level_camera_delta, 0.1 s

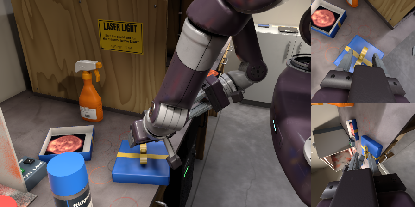R 89 374 649, -85 50 -19, 48 87 12, 30. L -28 412 562, -25 74 62, 93 1 37, 60. Camera 501, 0 47 88, 100 -1 0

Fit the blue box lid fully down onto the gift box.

R500500500 L500515499500500500500
